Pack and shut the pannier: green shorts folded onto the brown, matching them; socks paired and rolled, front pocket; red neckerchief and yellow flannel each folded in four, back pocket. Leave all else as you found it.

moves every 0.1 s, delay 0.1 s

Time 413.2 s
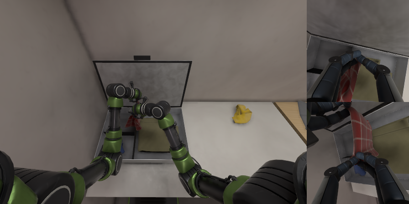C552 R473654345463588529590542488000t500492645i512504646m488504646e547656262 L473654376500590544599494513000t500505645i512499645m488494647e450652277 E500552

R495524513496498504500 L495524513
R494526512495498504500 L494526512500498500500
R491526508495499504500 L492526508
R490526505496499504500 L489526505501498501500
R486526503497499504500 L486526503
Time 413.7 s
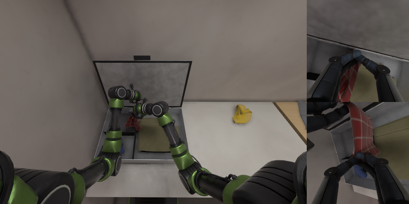C552 R470664349458588522588546487000t500492645i512504646m488504646e547656264 L470663380499590543599494516000t500505645i512499645m488494647e449653276 E500552

R484526502498499503500 L483526502
R481526501498499503500 L481526501500499501500
R479525500498499503500 L478525501500499502500
R478525500498499503500 L477525500
R478524500498498503500 L478525500500499502500
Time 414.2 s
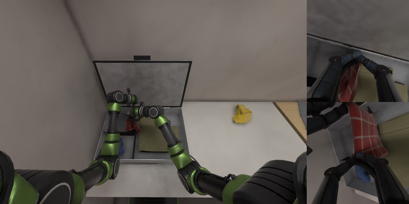C552 R463674350454587519586549487000t500492645i512504646m488504646e546656264 L462674381496590544598496517000t500505645i512499645m488494647e447654273 E500552

R479525500 L479525500
R479524499499499503500 L480524500501499502500
R479525499499499503500 L479524500501498502500
R479524499499499504500 L479524499
R479524499499499503500 L479524499500498502500
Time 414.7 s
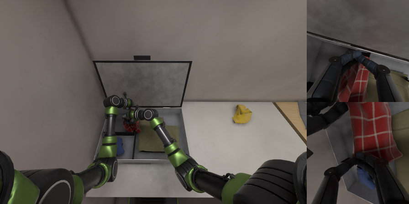C552 R454685351450585516585552487000t500492645i512504646m488504646e543655266 L454685381494590544598498519000t500505645i512499645m488494647e445655270 E500552

R479524499499500503500 L479524499
R479524499499500503500 L479524500500498502500
R479524499499500503500 L478524500
R478523499499499503500 L478523499501498502500
R477522499499499503500 L477522499
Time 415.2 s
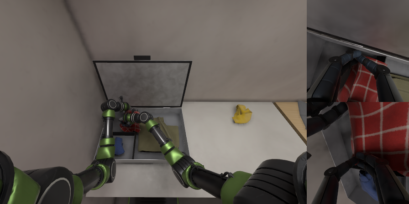C552 R445695351446583514582555487000t500492645i512504646m488504646e540653269 L444695381491590543598500521000t500505645i512499645m488494647e444655268 E500552

R477522498 L477522499
R477520498500500502500 L477521500500499501500
R478519498500499502500 L478519500500498501500
R481516499 L480516499
R485513499 L485513499501498501500
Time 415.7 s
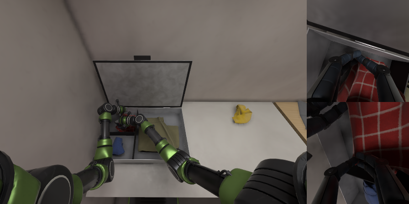C552 R435705351444582512581558487000t500492645i512504646m488504646e533650275 L434705381489589543597501523000t500505645i512499645m488494647e442655268 E500552

R489509499500500501500 L489509499501499501500
R494505499 L494505499
L498502499500500501500
L500500500
hold
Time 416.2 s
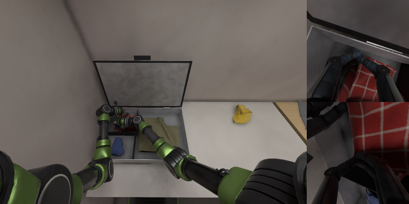C552 R431707351443581512580558487000t500492645i512504646m488504646e530648277 L431707381487589544597502524000t500505645i512499645m488494647e441655268 E500552

hold
L501499499
R500500498 L500500499
R498501498 L498501499
R495503498500500501500 L495503499
R492505499 L492505499
R490507499 L491507499
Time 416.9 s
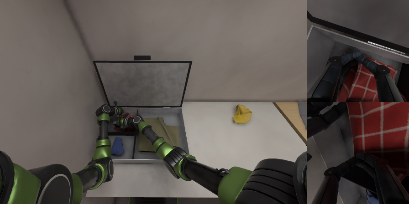C552 R430708351443581512580559487000t500492645i512504646m488504646e529647278 L430708381487589544597502524000t500505645i512499645m488494647e441655269 E500552

R490507499500500501500 L490508500
R491507498 L491507500
R493505498500500501500 L493505499
R495503498 L495503499
hold
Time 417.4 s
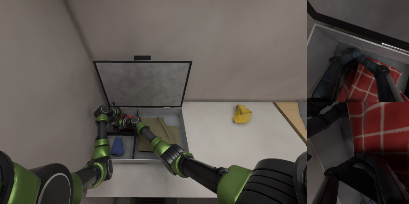C552 R427711350442581512579559487000t500492645i512504646m488504646e526645280 L426711381487589543597502524000t500505645i512499645m488494647e440655269 E500552

hold
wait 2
R501499499t500507496i500495497m500495497 Lt500493496i500502498m500507496
Rt500498499i500504499m500504499 Lt500503499i500493500m500498498
Rt500492501i500510500m500511500 Lt500511501i500487502m500491500
Rt500490502i500511501m500512501 Lt500512501i500487501m500490500
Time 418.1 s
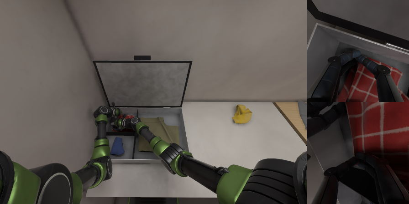C552 R426712350442580512579559487000t500491644i512506645m488506645e525645281 L425712381487589544597502524000t500507644i512496645m488493646e439654270 E500552

Li500491501
Rm500504501
Rt500499500m500501500
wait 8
R501498499 L502498499
hold
hold
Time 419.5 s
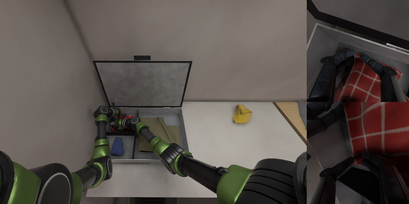C552 R426712350442580512579560487016t500483646i512516647m488516646e525645281 L425712381487589544597502524016t500518645i512484646m488484646e439654270 E500552

hold
R502493499 L501493498
R503487499500500499500 L501487498
R505478498501500498500 L501479497
R507473497502501497500 L501473497500501501500
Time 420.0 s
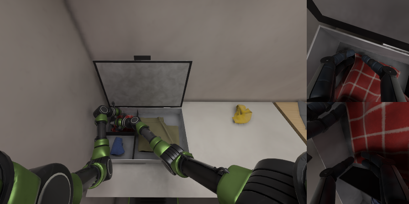C552 R426709350442581512580559487016t500483646i512516647m488516646e526645280 L426709381487589544597502524016t500518645i512484646m488484646e440655269 E500552

R511470497503501495500 L502471496500502500500
R515470496503501494500 L503471495500503500500
R520471496504501493500 L506473493500503499500
R524473495504501492500 L508474492500503499500
R529474495504501492500 L511476492500503499500
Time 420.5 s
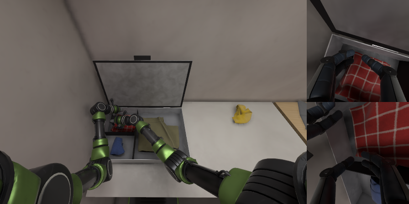C552 R431698349448584516584553488016t500483646i512516647m488516646e531649274 L427698379489589544598502521016t500518645i512484646m488484646e440655268 E500552

R532475494504501492500 L513477492500504500500
R534477494504501492500 L514478492499504500500
R535478494504501492500 L514479492499504499500
R534478495504500491500 L512480492499503499500
R534480495504500491500 L511482492500503499500
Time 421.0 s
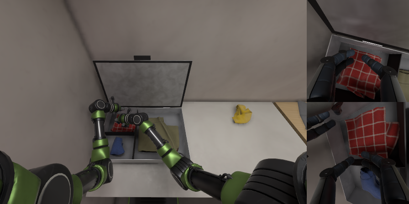C552 R445689348458588522589544490016t500483646i512516647m488516646e538653268 L431689376492589544599501516016t500518645i512484646m488484646e441655267 E500552

R533480495504499491500 L510482493500503499500
R533481495504499491500 L509483493500503498500
R533482495505499491500 L508484493500503498500
R533483495505499491500 L508484494
R534484495505499491500 L508485494500503499500
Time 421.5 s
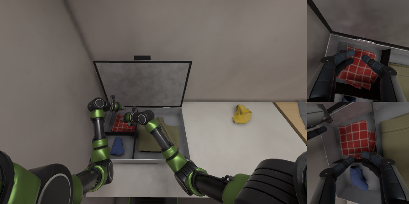C552 R460680346471591528594532494016t500483646i512516647m488516646e543656262 L435682374496590544599499512016t500518645i512484646m488484646e441656266 E500552

R534484495504499491500 L508485494500503499500
R533486496504499491500 L506487494
R529488496504499492500 L505489495500502498500
R524491497503499493500 L504492496
R518493498502499495500 L503494497
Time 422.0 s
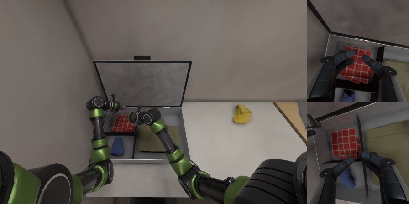C552 R471675345480592533597522497016t500483646i512516647m488516646e546657260 L438678372499590544600497509016t500518645i512484646m488484646e441656266 E500552

hold
R505498499
R502499499
hold
hold
R498499503500502499500t500495500i500505500m500505500 L499496493500501500500t500504500i500495500m500495500
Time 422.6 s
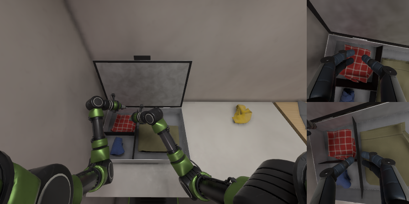C552 R475674345483593533598519498016t500483646i512516647m488516646e547657259 L438677372499590544600497508016t500518645i512484646m488484646e441656266 E500552

R495499509500504498500 L498493486
R491499517500507497500 L496488477
R487499522500509496500 L495485470i500498500
R484500526499512495500 L494482463499501501500
R481501529498514494500 L494481459
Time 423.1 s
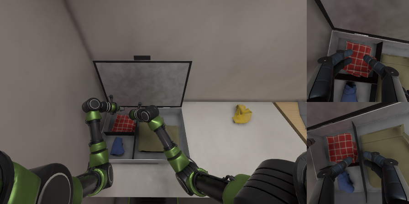C552 R472674351489593534598515490026t500478646i512521647m488521647e544656263 L437673364500590544600497507025t500521645i512480646m488479646e441656263 E500552

R478505530497516494500 L494480457
R476509530497517494500 L494480456500501501500
R475515529497517494500 L494481455500502501500
R474519528497517494500 L496480455
R476523527497517495500 L497480456500502501500
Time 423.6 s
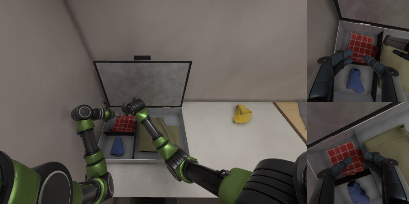C552 R463678363505595530594505467026t500478646i512521647m488521647e532649275 L434665347500590544600498505025t500522645i512479646m488479646e444658252 E500552

R478526525497515496500 L500479458501502501500
R480529523498513498500 L503478459502502501500
R482532521498511500500 L506479462503502501500
R485534518499509501500 L506484473503501501500
R488533514499507502500
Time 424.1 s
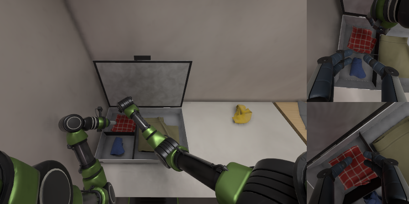C552 R454690373515596524586499449026t500478646i512521647m488521647e520640286 L435657330500588547600499503025t500522645i512479646m488479646e448659243 E500552

R493523509
R497512504
hold
hold
hold
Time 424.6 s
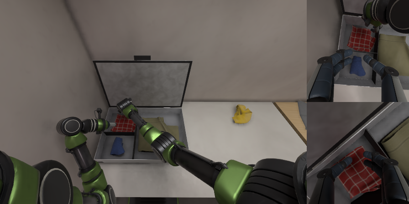C552 R451697377515596522584500445026t500478646i512521647m488521647e515634290 L435655328499588548600499502025t500522645i512479646m488479646e449659240 E500552

R501500499 L501500498
R501505499e499504501 L501505499e500505501
R501513499e499512501 L501513499e500513501
R501521499e500521501 L501521499e499521501
R501523499e500525501 L501523499e499525502
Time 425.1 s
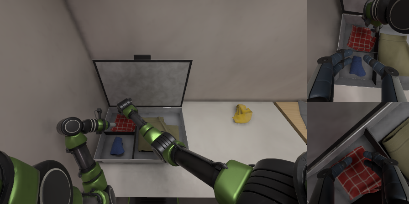C552 R451698377515596523584500445026t500478646i512521647m488521647e515635290 L435656328499588548600499502025t500522645i512479646m488479646e449659240 E500552

R501519499e500521501 L501520499e499522502
R501511499
hold
hold
hold
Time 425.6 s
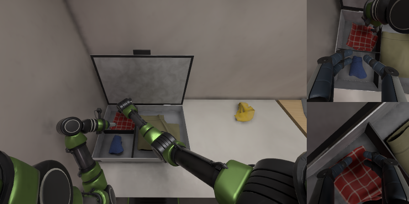C552 R451697377515596523584500445026t500478646i512521647m488521647e515635290 L435655328499588548600499502025t500522645i512479646m488479646e449659240 E500552

R501501499
R501503500500501500500
R501505501
R501506501
R501506501
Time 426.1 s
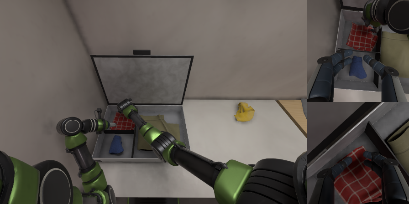C552 R451699377515596522583500444026t500478646i512521647m488521647e515634291 L435656328499588548600499502025t500522645i512479646m488479646e449659240 E500552

R501506501
R501506500499501501500
R501506500
R501506501
R501507501
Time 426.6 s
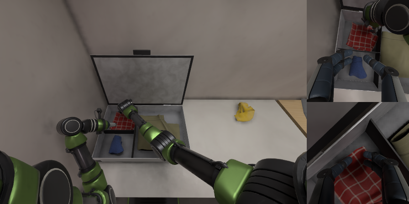C552 R451702378515597521583500444026t500478646i512521647m488521647e514633292 L435655328499588548600499502025t500522645i512479646m488479646e449659240 E500552

R501506501
R501506500500501500500
R501505500
hold
hold
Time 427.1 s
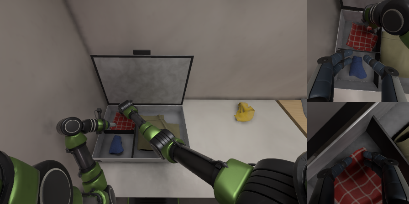C552 R451705378515597521582500443026t500478646i512521647m488521647e514631293 L435655328499588548600499502025t500522645i512479646m488479646e449659240 E500552

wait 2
R501500499
R501501500
R501501500
R502501500
R502502499
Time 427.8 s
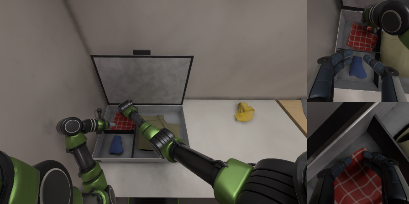C552 R451705378515597521582500443026t500478646i512521647m488521647e513631294 L435656328499588548600499502025t500522645i512479646m488479646e449659240 E500552

R502502499
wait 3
R501500499
R501501499
R501502500
hold
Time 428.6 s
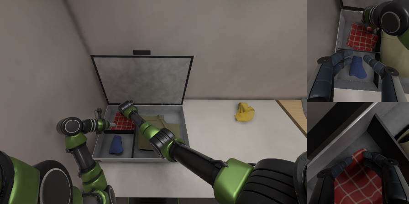C552 R451706379515597521582500443026t500478646i512521647m488521646e513631294 L435655328499588548600499502025t500522645i512479646m488479646e449659240 E500552

hold
hold
Rm500500501
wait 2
R501502500499500498500
R501503500498501496500
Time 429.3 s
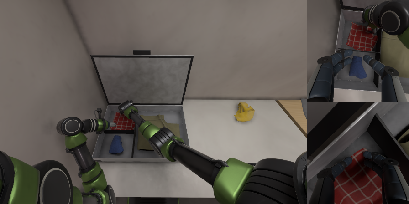C552 R451706379515597520582499443026t500478646i512521647m488521646e512630295 L435656329499588548600499502025t500522645i512479646m488479646e449659240 E500552

R501503500497502495500m500500501
R501503500497502495500
R501503500498501496500
R502503499
hold
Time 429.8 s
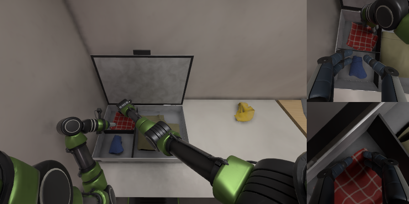C552 R451707379521596517581492442026t500479645i512521647m488522647e508622299 L435656329499588548600499502025t500522645i512479646m488479646e449659240 E500552

hold
Rm500498500
R503502498
Rt500498501
Rm500497500
hold
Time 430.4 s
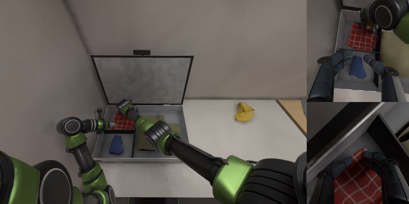C552 R451706379521596517581492442026t500478645i512521647m488522647e508623299 L435655329499588548600499502025t500522645i512479646m488479646e449659240 E500552

hold
Rt500504500i500495500m500493499
R503501499t500505500
Ri500495500m500493499
Rt500506500i500495500m500494500
Rt500506500i500495500m500495500
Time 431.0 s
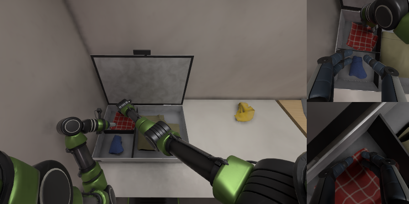C552 R451706379521596517581492442018t500481646i512516647m488515646e508623299 L435656328499588548600499502025t500522645i512479646m488479646e449659240 E500552

R504502497t500506500i500495500m500495500
Rt500506500i500494500m500494500
Rt500507500i500494500
Rt500507500i500494500m500494500
R501501499t500507500i500494500m500494500
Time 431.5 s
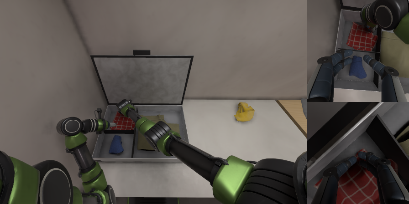C552 R451706379522596517581492442003t500489646i512508647m488510647e508623299 L435655329499588548600499502025t500522645i512479646m488479646e449659240 E500552

Rt500507499i500494499
Rt500506499i500495499m500493499
Rm500492498
Rm500491498
R501501499t500502499i500498499m500496498
Rt500508496i500493497m500491496
Rt500513493i500489495m500487494
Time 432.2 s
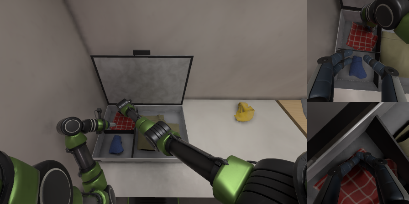C552 R451706379522596516581491442000t500496646i512504647m488508648e508623299 L435655329499588548600499502025t500522645i512479646m488479646e448659240 E500552

Rt500516491i500486493m500485493
Rm500487494
hold
R501500499t500513493
R501501500
hold
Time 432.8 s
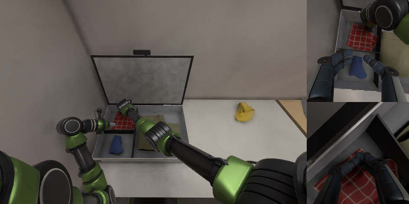C552 R451706379522596516581492442000t500499644i512503647m488504646e508623298 L435655328499588548600499502025t500522645i512479646m488479646e449659240 E500552

hold
hold
hold
R501495499
R500491498
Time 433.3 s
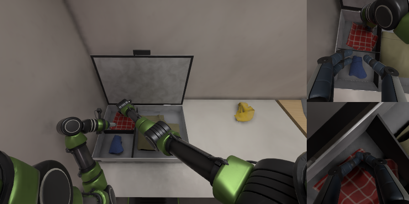C552 R451706379522596516581491442000t500499644i512503647m488504646e508623299 L435656329499588548600499502025t500522645i512479646m488479646e449659240 E500552

R499484497t500511494i500489495m500491496
R498478495t500512493i500488494m500490495
R498474492t500513493i500487494m500489495
R497472490
R497474488t500497501i500500499m500500501
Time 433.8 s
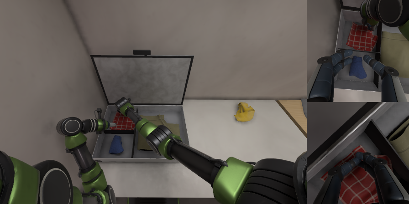C552 R450699377522596517581492442000t500499644i512503647m488504646e510627296 L435655328499588548600499502025t500522645i512479646m488479646e449659240 E500552

R496476488t500496501i500501500
R496482488
R497486490t500501499i500498499m500498499
Rt500501500i500499499m500499499
hold
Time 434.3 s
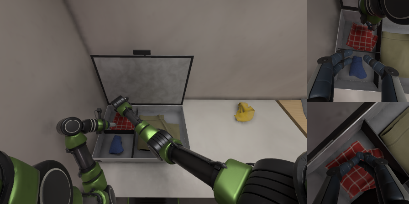C552 R448691373522596517581492442000t500496645i512504647m488504647e511631291 L435655328499588548600499502025t500522645i512479646m488479646e449659240 E500552

Rt500501500
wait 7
R502501500499499502500t500498500i500501500m500501500
R503503501497498505500t500489500i500509500m500509500
R504506502496497508500t500482500i500516500m500516500
R505508503494496510500t500482500i500517500m500517500
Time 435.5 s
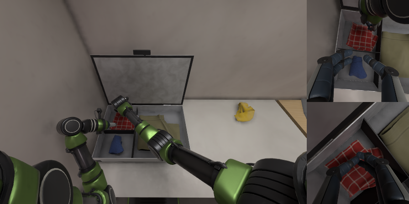C552 R449692373519597515582493443002t500490645i512509646m488509647e513632292 L435656328499588548600499502025t500522645i512479646m488479646e449659240 E500552

R505511503494495511500i500512500
R506512503494496510500
R505514502496497508500
R504514502497499505500
R503513501
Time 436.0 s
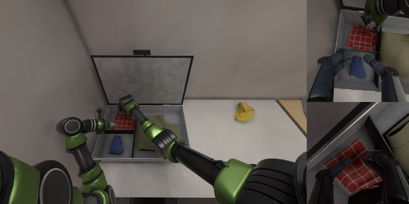C552 R450697374506600508585500447031t500475645i512523647m488524647e517633294 L435655328499588548600499502025t500522645i512479646m488479646e449659240 E500552

R503511501498500501500
R502509501
R502506501499500501500
hold
hold
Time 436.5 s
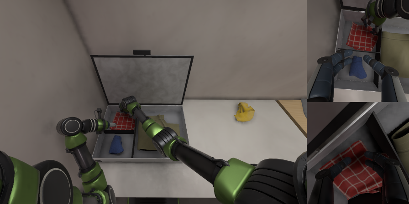C552 R450701375504600506585499448032t500475645i512524647m488524647e516632295 L435656328499588548600499502025t500522645i512479646m488479646e449659240 E500552

R501500499
hold
hold
hold
R501500499
R501501499
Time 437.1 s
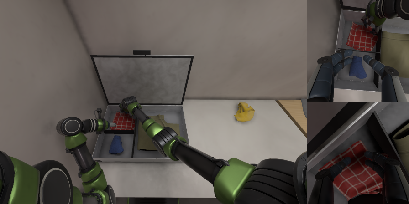C552 R450702375504600506585500448032t500475645i512524647m488524647e517632296 L435656328499588548600499502025t500522645i512479646m488479646e449659240 E500552

R501503499
R501505499
R501506499
R501506499
R501507499
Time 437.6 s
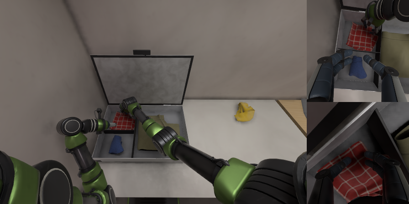C552 R450704375504600506585500448032t500475645i512524647m488524647e516631296 L435656328499588548600499502025t500522645i512479646m488479646e449659240 E500552

R501506499
R501505499
R501504499
hold
hold
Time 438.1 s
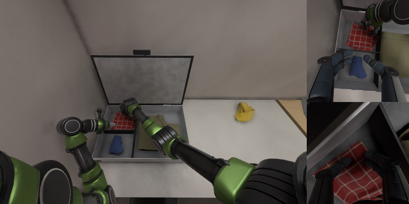C552 R450706375504600506585500448032t500475645i512524647m488524647e516630297 L435656328499588548600499502025t500522645i512479646m488479646e449659240 E500552

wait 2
R501500499
R501501499
R501502499
R501503499
Rm500501500
hold
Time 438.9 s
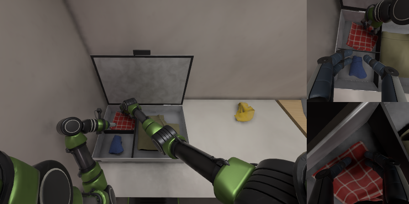C552 R450707376504600506585500448031t500475645i512524647m488524646e515630297 L435655329499588548600499502025t500522645i512479646m488479646e449659240 E500552

Rt500499501
Rm500500501
hold
hold
Rm500500501
Rt500498501
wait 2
Rt500505500i500495500m500495500
R502502499
Rt500506500i500495500m500495500
Rt500506500i500495500m500495500
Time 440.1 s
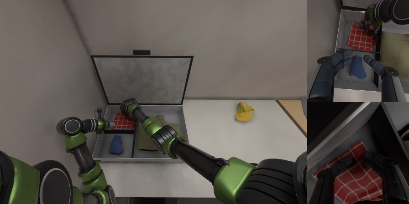C552 R450707376503600506585500448027t500478646i512520647m488523647e515630298 L435656329499588548600499502025t500522645i512479646m488479646e449659240 E500552

Rt500506500i500495500m500495500
Rt500506500i500495500m500495500
Rt500506500i500495500m500495500
Rt500506500i500495500m500495500
Rt500506500i500495500m500495500
